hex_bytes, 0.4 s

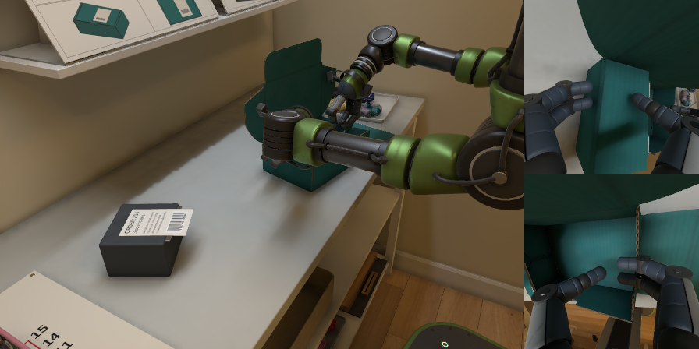R 172 444 967, -34 93 -12, 63 32 71, 13, tips 0 -15 130, 12 15 131, -12 14 131. L 29 430 852, -17 70 70, 60 -49 64, 49, tips 0 34 131, 12 -32 132, -12 -32 131. Base. Camera 1289, -2 51 86, 100 4 0

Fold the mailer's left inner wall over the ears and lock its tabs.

800800800800800800DCF8008008008008008008008008007A07A78CC9C7806978B4D8007CA7FE80084F7FF80082C808800800800
